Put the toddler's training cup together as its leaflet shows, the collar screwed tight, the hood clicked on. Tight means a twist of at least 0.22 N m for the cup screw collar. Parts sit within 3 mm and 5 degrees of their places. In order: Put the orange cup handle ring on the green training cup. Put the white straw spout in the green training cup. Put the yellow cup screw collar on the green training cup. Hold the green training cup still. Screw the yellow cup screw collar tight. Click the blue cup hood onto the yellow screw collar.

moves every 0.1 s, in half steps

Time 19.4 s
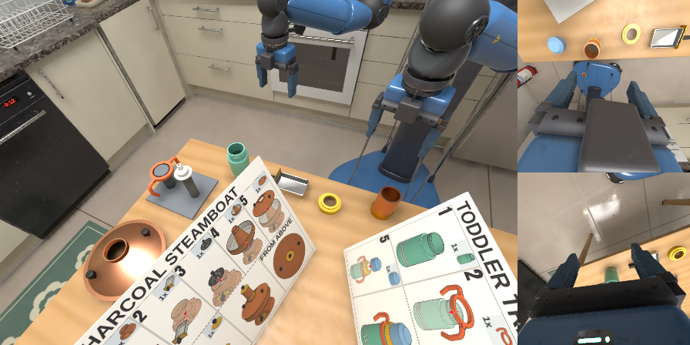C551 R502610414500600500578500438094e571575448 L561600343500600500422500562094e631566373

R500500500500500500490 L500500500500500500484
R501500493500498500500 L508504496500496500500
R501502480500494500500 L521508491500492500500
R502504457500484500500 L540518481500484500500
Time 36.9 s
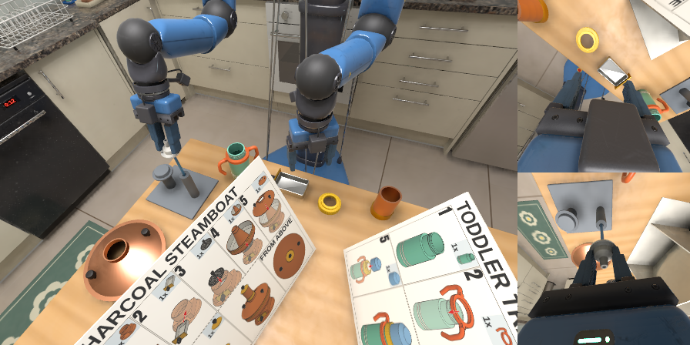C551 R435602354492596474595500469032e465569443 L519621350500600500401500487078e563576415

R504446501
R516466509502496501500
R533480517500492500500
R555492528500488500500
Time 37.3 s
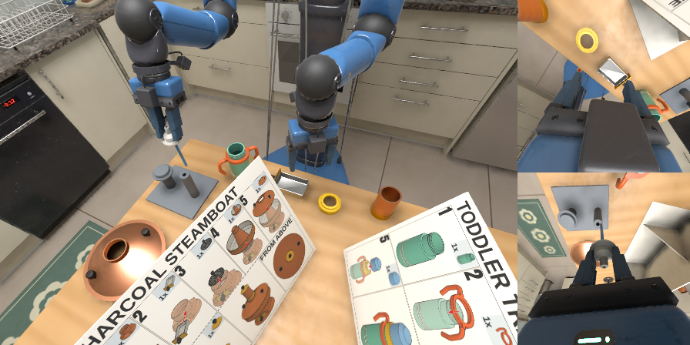C551 R440596357493596474596500472032e466569442 L519621350500600500401500487078e563576415

R577496539500482500500
R589500547500480500500
R592500546501480498500
R589502544501480498500
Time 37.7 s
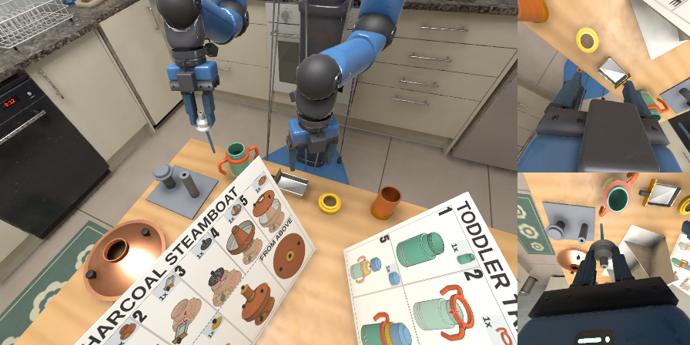C551 R459595367496596474599500487032e472573452 L519621350500600500401500487078e563576415

R579506540501482498500
R556506529501486498500
R534504518500490500500
R516502509
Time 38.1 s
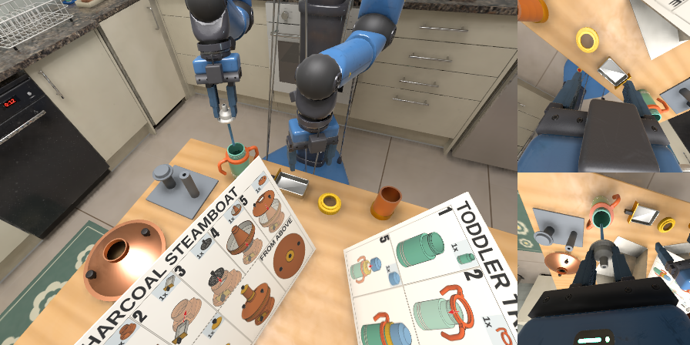C551 R470597373498596474600501496032e476575460 L519621350500600500401500487078e563576415

hold
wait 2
R500500500
hold
hold
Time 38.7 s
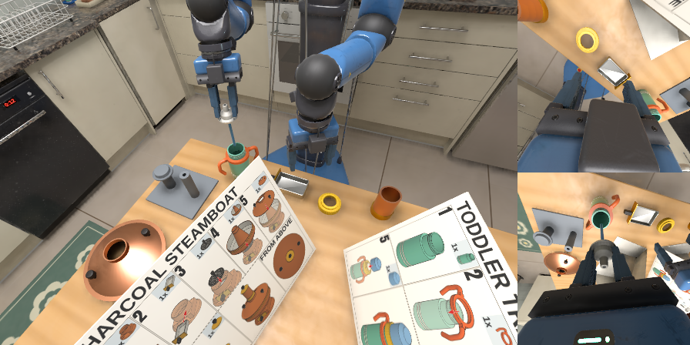C551 R470597373499596474600500496032e476575460 L519621350500600500401500487078e563576415

R500514500
R500532503
R500558503
R500580503500500497500
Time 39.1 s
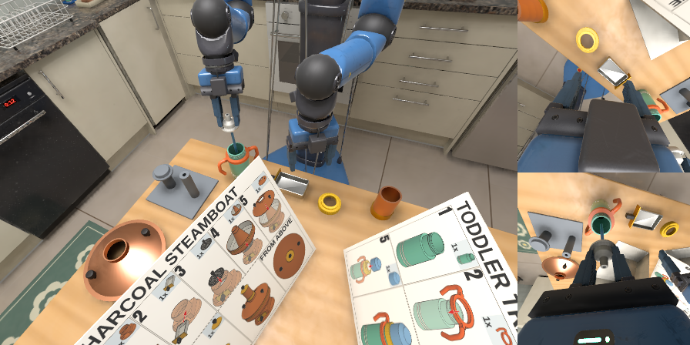C551 R470607373499597474600500496032e476576463 L519621350500600500401500487078e563576415

R500590503
R499586502
R499564502
R499542502
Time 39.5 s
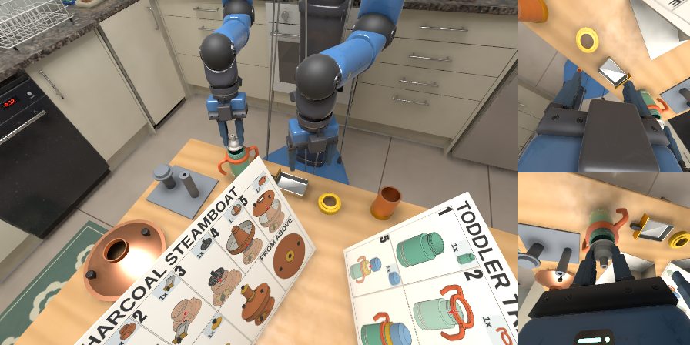C551 R470623374500597474600499496032e476576468 L519621350500600500401500487078e563576415

R500526500
R500518500
R500510500
R500502500
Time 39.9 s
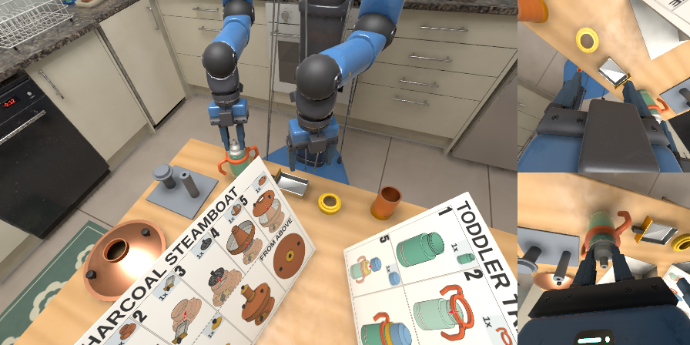C551 R470627373500596474600499496032e476576468 L519621350500600500401500487078e563576415

hold
hold
R500500500500500500515
hold
hold
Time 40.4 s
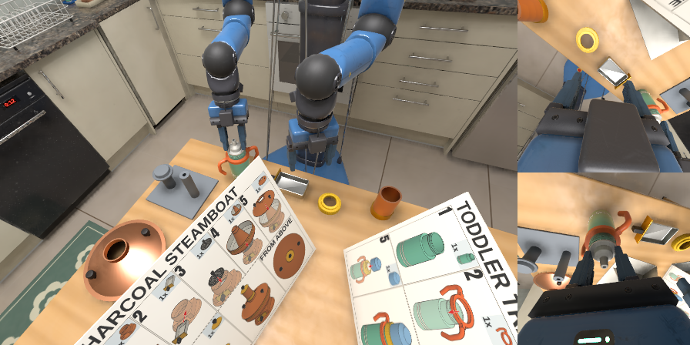C551 R470627373500596474600499496046e476576468 L519621350500600500401500487078e563576415

hold
hold
hold
R500492500 L504506498500498500500
R500480500 L512516495500492500500
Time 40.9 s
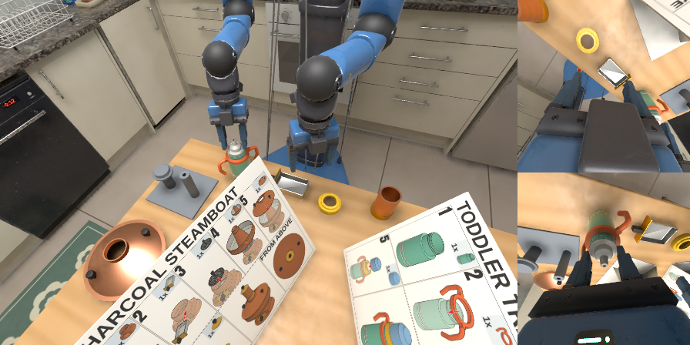C551 R470625373500596474600499496047e476576468 L520622349500600500401500485078e563576415

R500464500500500500528 L523534488500484500500
R500452500500502500500 L537558481500476500500
R493454499501504496500 L546570476500470500500
R484472497503508490500 L549574476500468500500
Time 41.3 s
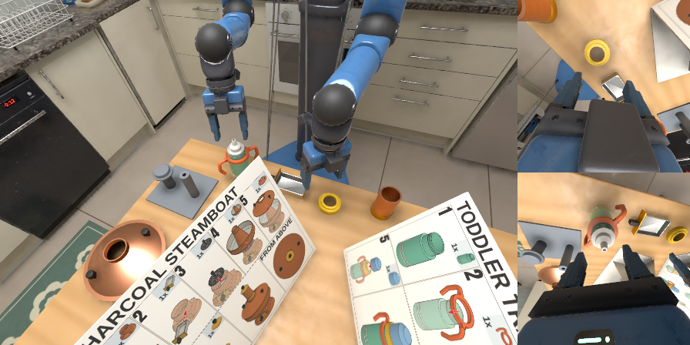C551 R469616373501597474600497494073e476576467 L528635345500600500406500467078e565576415

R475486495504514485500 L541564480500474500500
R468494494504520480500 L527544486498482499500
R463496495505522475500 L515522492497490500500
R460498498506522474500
